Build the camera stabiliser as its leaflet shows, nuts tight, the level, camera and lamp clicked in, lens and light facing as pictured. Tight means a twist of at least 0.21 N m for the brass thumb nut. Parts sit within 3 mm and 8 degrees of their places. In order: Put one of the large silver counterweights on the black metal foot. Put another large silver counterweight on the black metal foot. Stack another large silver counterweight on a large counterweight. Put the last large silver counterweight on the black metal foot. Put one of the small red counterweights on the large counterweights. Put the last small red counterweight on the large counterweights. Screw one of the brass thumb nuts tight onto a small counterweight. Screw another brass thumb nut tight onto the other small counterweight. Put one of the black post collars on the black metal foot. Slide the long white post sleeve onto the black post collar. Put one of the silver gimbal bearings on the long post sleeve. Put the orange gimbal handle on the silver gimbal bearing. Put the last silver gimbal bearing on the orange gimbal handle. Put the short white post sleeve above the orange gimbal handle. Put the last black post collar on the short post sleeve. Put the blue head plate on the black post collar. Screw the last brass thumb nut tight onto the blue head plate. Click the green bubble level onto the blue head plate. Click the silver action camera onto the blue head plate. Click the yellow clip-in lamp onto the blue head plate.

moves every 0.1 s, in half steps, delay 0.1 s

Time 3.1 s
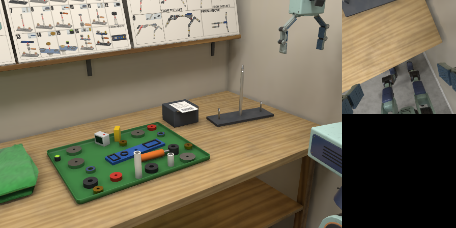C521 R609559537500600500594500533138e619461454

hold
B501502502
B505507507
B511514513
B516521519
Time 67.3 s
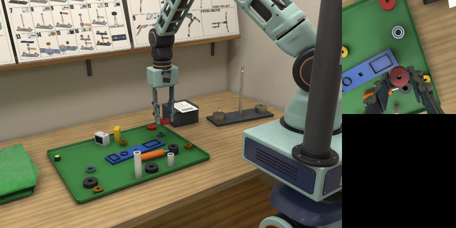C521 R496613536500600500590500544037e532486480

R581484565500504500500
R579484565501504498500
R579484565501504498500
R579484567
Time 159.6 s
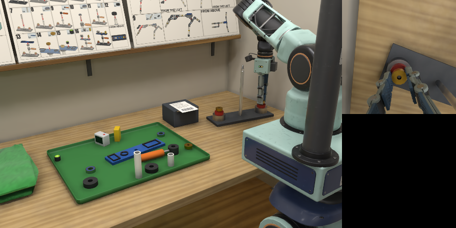C521 R597624605500600500432500427027e561526529

R500498500500530500523
R500498500500508500500
hold
hold
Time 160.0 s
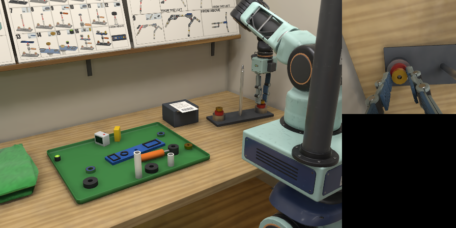C521 R597623605500600500417500445042e561526529

hold
hold
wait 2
R500500500500484500500
R500500500500462500500
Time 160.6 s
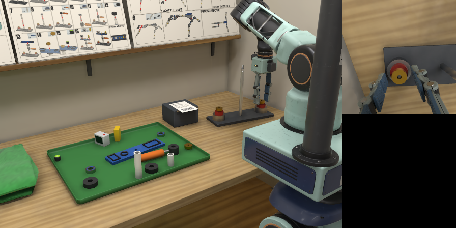C521 R597623605500600500418500443050e561526529

R500500500500432500500
R502500501500406500500
R502500501500394500500e513488500
R499498502500390500500
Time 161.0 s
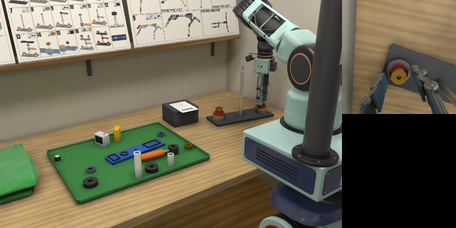C521 R597623605500600500461500408050e564523529

R500500500500390500500
R501500502500390500500
R500500500500390500500
R500500500500392500500e515490498
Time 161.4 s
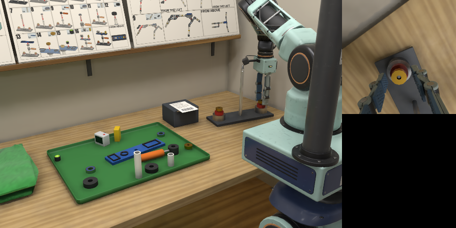C521 R597623605500600500542500409050e568520529

R498500499500392500500
R498500499500390500500
R500500500500390500500
R500500500500392500500
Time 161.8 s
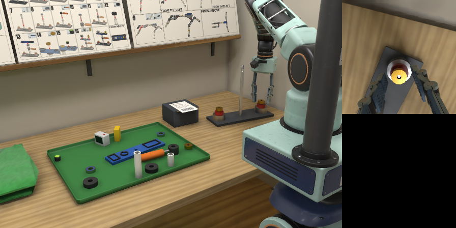C521 R597623605500600500595500470050e572518529

R498498501500392500500
R500500500500390500500
R500500500500390500500e517492499
R500500500500392500500
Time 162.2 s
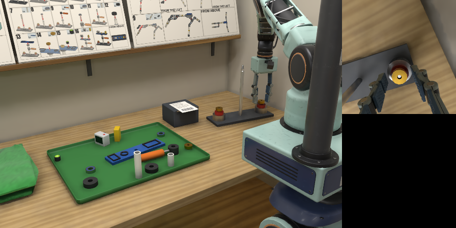C521 R597623605500600500587500550050e577516529

R498500499500390500500
R500500500502390501500
R500500500502390501500
R498500499500390500500
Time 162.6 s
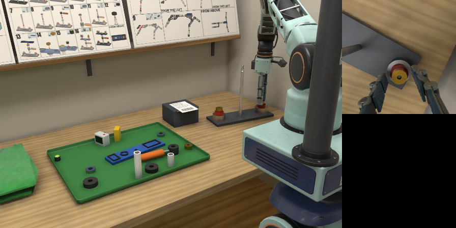C521 R597623605500600500522500598050e583514528

R499500498501390498500
R501500498500400500500
R500498500500438500500
R500500500500478500500
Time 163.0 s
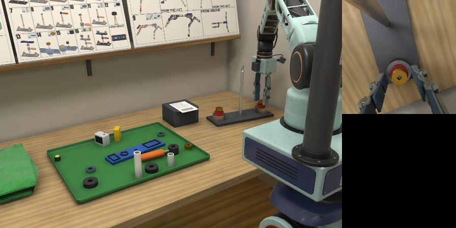C521 R597623605500600500449500586050e588513528

hold
R500500500500500500460
R500500500500500500460
R500500500500502500460e494500500
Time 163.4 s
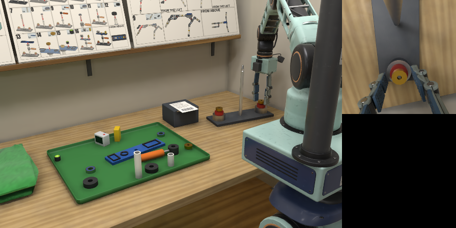C521 R597623605500600500445500583046e588513528

R500500500500502500460e494500500
Re498500499
hold
R500500500500508500500
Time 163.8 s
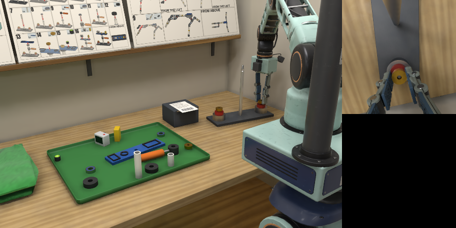C521 R597623605500600500445500584027e587513528

R500500500500546500500
R500500500500588500500
R500500500500606500500
R502500501500610500500
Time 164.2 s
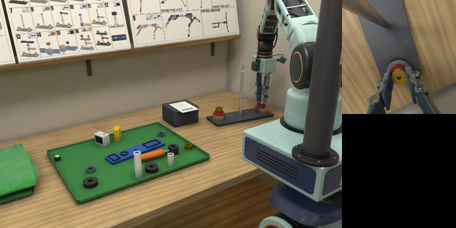C521 R597623605500600500487500599027e584513528

R502500501500612500500e470508502
R502500501500612500500
R502500501500610500500
R502500501500610500500
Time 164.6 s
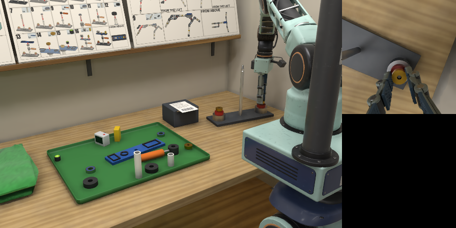C521 R597623606500600500565500576027e578515529

R502500499500610500500
R502500499500610500500e472514502
R502500499499610502500
R501500498499610502500
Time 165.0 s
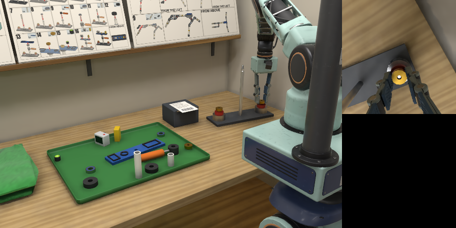C521 R597623606500600500600500503027e572517529

R501500498499610502500
R501500498499612502500
R501500498499612502500
R501500498500612500500e477516502
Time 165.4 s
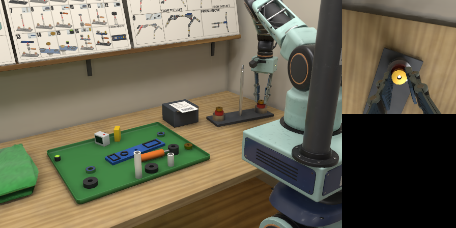C521 R597623605500600500569500428027e569520529

R501500498500612500500
R499500498500604500500
R498500499500566500500
R498500499500528500523
